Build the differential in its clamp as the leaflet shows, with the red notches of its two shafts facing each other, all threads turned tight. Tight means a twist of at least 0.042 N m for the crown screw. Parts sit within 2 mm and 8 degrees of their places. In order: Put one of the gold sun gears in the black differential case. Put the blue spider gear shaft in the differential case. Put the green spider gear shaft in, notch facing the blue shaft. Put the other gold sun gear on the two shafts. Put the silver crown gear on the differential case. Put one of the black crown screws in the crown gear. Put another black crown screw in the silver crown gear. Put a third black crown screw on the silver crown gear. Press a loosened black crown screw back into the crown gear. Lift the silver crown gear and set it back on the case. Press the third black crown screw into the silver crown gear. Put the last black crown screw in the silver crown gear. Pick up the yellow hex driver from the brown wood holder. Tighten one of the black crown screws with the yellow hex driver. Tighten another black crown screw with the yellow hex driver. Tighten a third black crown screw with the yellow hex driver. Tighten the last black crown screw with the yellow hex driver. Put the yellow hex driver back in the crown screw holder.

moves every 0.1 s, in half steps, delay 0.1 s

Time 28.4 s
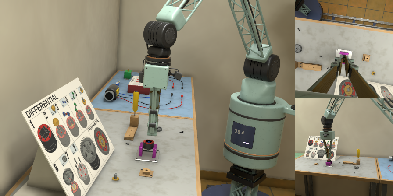C516 R512616565500600500490500401009e575459634

R486530502
R492522501
R496514499
hold
hold
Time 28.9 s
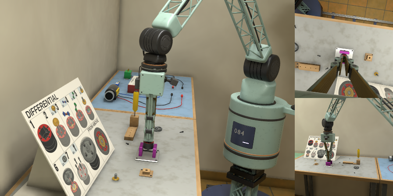C516 R509622565500600500490500401009e572463632

hold
hold
R500502500
R500504500
R498504500
hold
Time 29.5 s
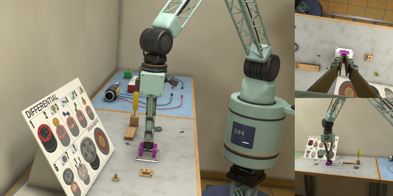C516 R509622565500600500490500401009e572463632

R500500500
hold
hold
R500500500500500500510
R500500500500500500504
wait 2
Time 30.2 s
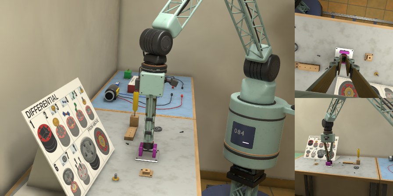C516 R509622565500600500490500401020e572463632

hold
hold
hold
hold
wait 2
R500480500500500500521
